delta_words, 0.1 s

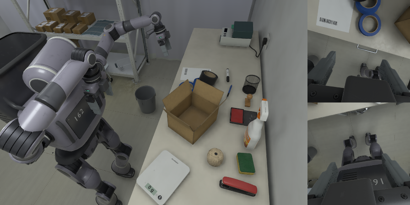R -263 533 521, 0 100 0, -31 0 -95, 94. L 15 669 1061, 27 94 -22, -21 -17 -96, 94. Camera 915, -8 73 68, 99 11 0

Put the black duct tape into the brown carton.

R right 0 L right 12 down 38 away 9 tipnear 1 cw 3 tipright 1
